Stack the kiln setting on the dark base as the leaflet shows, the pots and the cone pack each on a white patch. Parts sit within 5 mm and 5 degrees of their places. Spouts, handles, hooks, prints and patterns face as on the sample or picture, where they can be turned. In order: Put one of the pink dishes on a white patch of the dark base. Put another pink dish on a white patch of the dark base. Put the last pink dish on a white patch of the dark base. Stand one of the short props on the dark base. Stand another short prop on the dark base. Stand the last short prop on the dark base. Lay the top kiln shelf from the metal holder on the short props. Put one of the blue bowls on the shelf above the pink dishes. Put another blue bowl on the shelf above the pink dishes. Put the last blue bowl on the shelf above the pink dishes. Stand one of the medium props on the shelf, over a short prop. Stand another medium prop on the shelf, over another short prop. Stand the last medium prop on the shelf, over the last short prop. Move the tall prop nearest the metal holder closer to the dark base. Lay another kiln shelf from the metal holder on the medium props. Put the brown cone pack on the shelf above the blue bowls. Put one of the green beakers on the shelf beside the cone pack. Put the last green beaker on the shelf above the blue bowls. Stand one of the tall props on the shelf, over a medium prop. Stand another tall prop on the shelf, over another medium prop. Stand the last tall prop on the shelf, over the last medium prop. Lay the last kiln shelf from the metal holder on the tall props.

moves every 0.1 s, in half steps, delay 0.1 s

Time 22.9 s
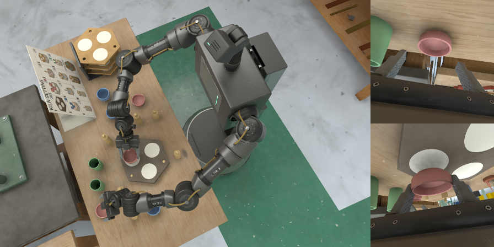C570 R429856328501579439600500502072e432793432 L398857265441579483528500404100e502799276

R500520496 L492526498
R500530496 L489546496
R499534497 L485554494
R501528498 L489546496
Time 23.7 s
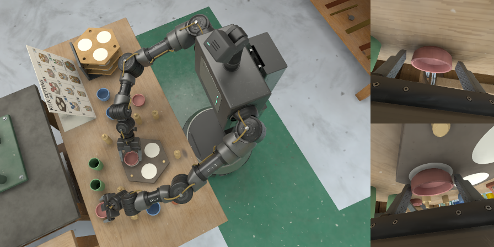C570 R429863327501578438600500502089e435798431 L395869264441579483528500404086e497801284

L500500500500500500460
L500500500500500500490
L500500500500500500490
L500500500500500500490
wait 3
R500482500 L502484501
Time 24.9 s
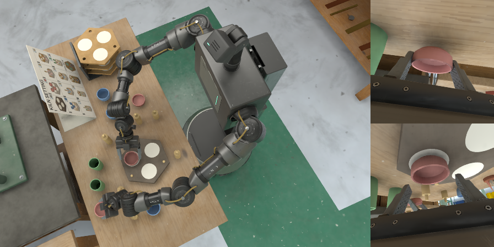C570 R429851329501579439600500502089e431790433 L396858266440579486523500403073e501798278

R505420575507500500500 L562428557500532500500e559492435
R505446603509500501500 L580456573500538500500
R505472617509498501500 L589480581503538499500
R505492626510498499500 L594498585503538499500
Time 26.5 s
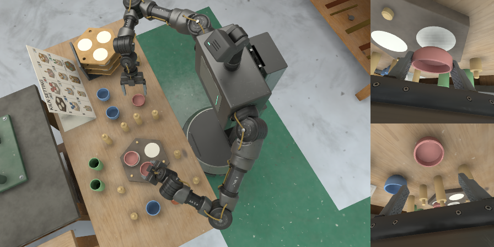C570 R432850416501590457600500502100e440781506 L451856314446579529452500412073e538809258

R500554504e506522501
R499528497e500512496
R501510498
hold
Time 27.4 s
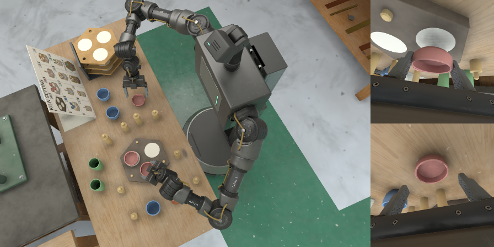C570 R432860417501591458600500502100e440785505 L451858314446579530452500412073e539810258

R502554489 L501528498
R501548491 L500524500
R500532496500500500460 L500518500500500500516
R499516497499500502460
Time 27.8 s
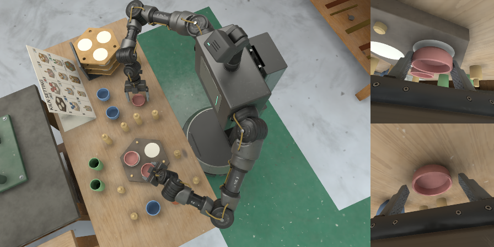C570 R432869415501591458600500502099e441791503 L451863314446578530452500412073e541813259

R501508498500500500460
R501502498500500500460
R500498500500500500460
R500498500500500500490 L500500500
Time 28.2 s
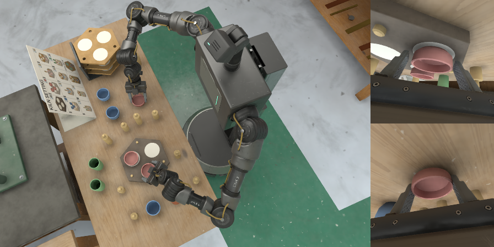C570 R432870414501591458600500502071e441791503 L451863314446578530452500412089e541813259

R500498500500500500490
R500500500500500500490
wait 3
R502482501 L500486500
R502462501 L497470498
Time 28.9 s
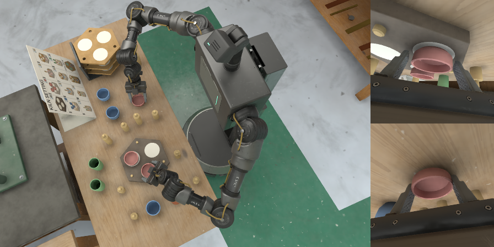C570 R432870415501591458600500502071e441791503 L451863314446578530452500412089e541813259

R500432500 L486448489500498500500
R501410498500498500500 L472438477500494500500
R503394490500494500500 L445448459500486500500
R508390479500492500500e476436481 L423466441498480499469
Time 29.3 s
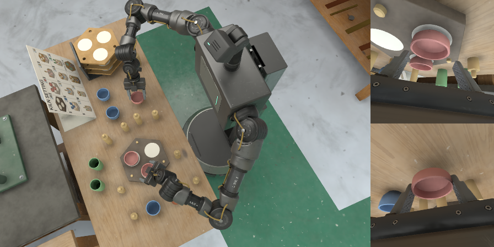C570 R432855414501591458600500503071e439783504 L447853311445578528454500411089e535807258

R513398454500492500500 L411488431499476497500
R520416431500492500500 L412502429500476500500
R529442408501490498500 L419510433500478500500
R534464395501490498500e456468386 L427510439500482500500
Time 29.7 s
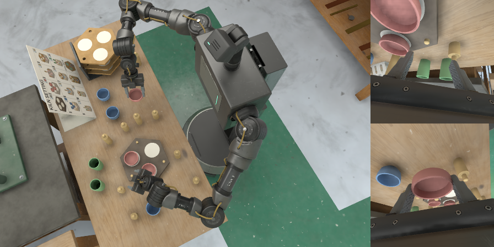C570 R436836404503591458600501509071e431773491 L430851297442579519469500405059e525804261

R534480388500492500500e462468380 L444506453498488499500
R534486388499492502500e471474376 L463504471499494502500
R535490389500492500500e481490379 L484502488499498502500
R535490389500492500500e489492377
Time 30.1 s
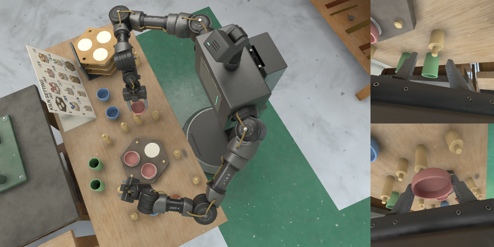C570 R442832382506591458599500515071e425768466 L419852289441579515476501403058e520803264

R535490389500492500500e498494378
R534494390499492502500e505496385
R534500390497492501500e512498389 L498498499
R535518393498492499500
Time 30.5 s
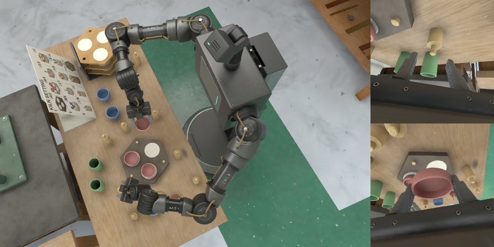C570 R449831359508591459598500521071e425767442 L419852289440579515476500403058e520803264

R529546408500492500500 L500500500
R521574429499492502500
R511596458499494502500
R503596483498496499500
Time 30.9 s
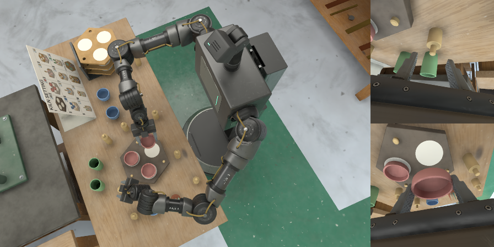C570 R455842341511591460596500526071e430776427 L419852288440579515476500403058e520803264

R500578500
R501556503
R499528502499500502500
hold
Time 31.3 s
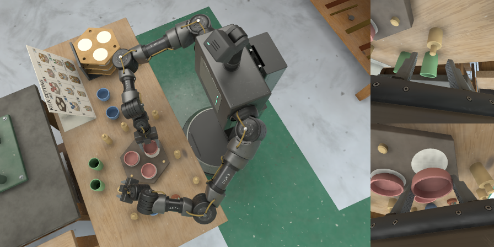C570 R455856340512591459596500527071e432785427 L419852289440579515476500403058e520803264

hold
hold
R502508501 L496510502
R503520499 L494524503
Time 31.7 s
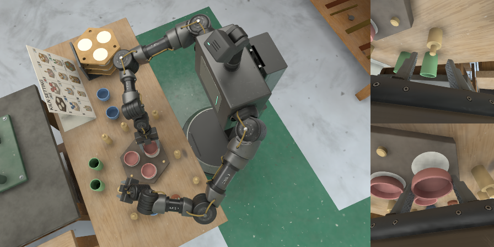C570 R455857341511591459596500528071e432785427 L419852289440579515476500403058e520803264

R503530499 L489542503
R500532500e504512498 L486554504
R500526500e504510498 L485560505
R500516500500498500518 L485554505
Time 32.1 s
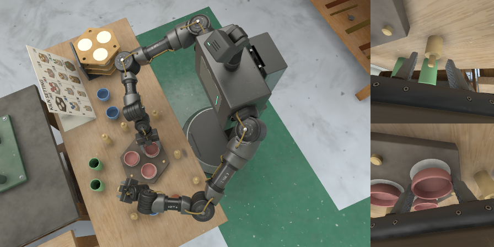C570 R455863340511591459596500528071e433788427 L416862290441579515476500403058e519807267

L489540503
R500500500500500500500 L494526503499500502460
L497512501500498500460
R500500500 L500506500500500500460
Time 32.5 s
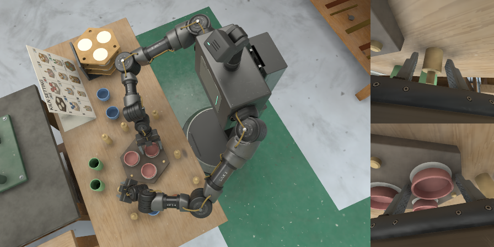C570 R455864340512591460596500528089e433789427 L415869290440579515476500403041e518810270

L500500500500500500460
hold
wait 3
R500484500
R500466500 L500498500
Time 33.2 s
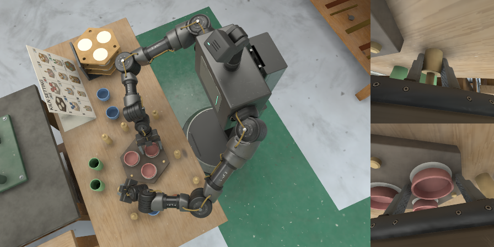C570 R455864340512591460596500528089e433788427 L415869290440579515476500403033e517810270

R504440498498500499500 L500486500
R511422493497500498500 L501468503
R533412480490500497500 L502440508500504500500
R555422465484500495469 L506422517500510500500
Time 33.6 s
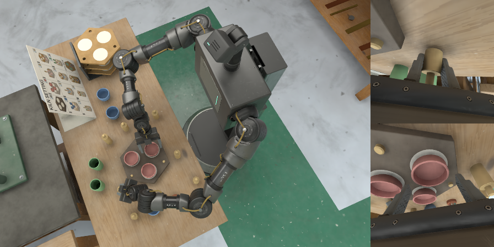C570 R457851339512590458596500528089e431781426 L415865290440579515476500403033e517808268

R578452451480500495500e510502476 L511416541500518500500e489460484
R590482442478500494500e519524465 L516426567500522500500e486466489
R596506440481500493500 L523452590500524500500
R596516440479500492500 L529474605500526500500
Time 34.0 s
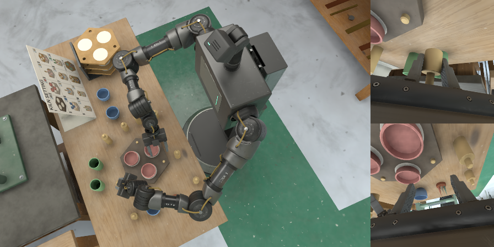C570 R473843329515583446596500528058e434785420 L417850300442579521465499406033e515802266

R596520440478500494500 L531492613501526498500
R595522442480500495500 L531502613501526498500
R597520441480500495500 L531506613500526500500
R593520441480500495500e551560465 L531508609500526500500
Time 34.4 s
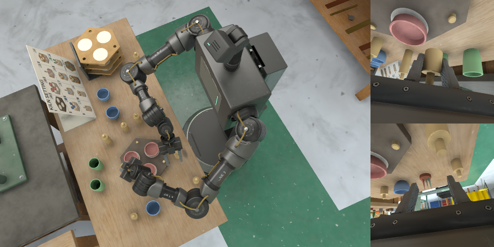C570 R492847317519574435596500528058e443798411 L423848322447579531448500414033e511805271

R591520444481500493500e552556468 L530508611500526500500
R580516452484500495500 L531508609500524500500
R560514466 L529516601500520500500
R539510477496500500500 L525524584501514498500
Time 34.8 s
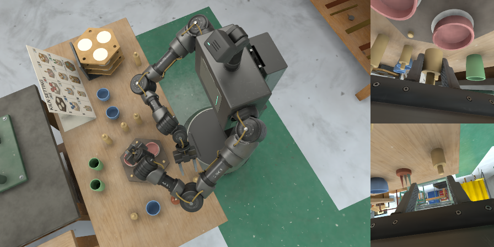C570 R509850306521565427596500528058e453807404 L430850344453579540435499424033e506809279

R519506488 L515532553501508498500
L506532525
L502520508
hold
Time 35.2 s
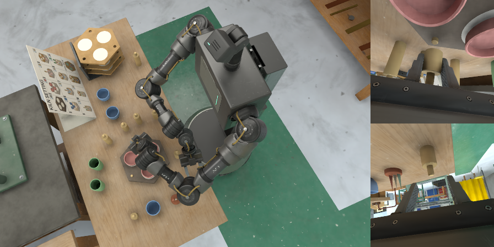C570 R513851304521564426596500528058e455808403 L432856354456579542431500428033e506813283

hold
L501500498
hold
R501504498 L501504498
